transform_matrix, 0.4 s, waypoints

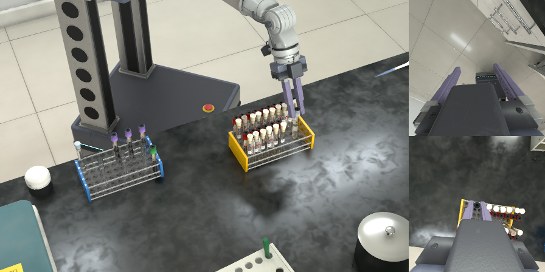R 690 -553 148, 32 -29 -90, -66 -75 0, 16. L 793 170 124, 0 0 -100, 0 -100 0, 80. Camera 930 -1725 1284, -27 64 -72, 93 36 -2
right matrix: 0.677 -0.661 0.324 0.690 -0.595 -0.751 -0.287 -0.553 0.433 0.002 -0.901 0.148; gripper: 0.016
left matrix: 1.000 0.000 -0.001 0.793 0.000 -1.000 0.001 0.170 -0.001 -0.001 -1.000 0.124; gripper: 0.080

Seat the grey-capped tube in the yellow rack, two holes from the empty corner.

right matrix: 0.677 -0.660 0.325 0.690 -0.595 -0.751 -0.287 -0.553 0.434 0.001 -0.901 0.144; gripper: 0.000
left matrix: 1.000 0.000 0.000 0.794 0.000 -1.000 0.000 0.170 0.000 0.000 -1.000 0.120
